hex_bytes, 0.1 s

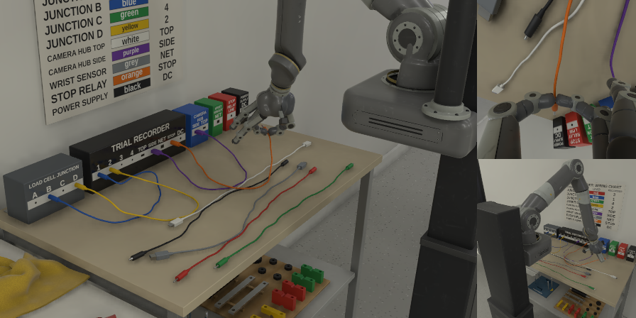R 107 696 1814, -15 91 38, -98 -8 -19, 0, tips 0 -15 158, 30 100 174, 0 8 161, -30 100 173. Base. Camera 761, 1 40 92, 100 -3 0

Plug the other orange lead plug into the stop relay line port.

78C7EC80F79981973DFF480080E7F38008008008007E77E68007F280E800800800
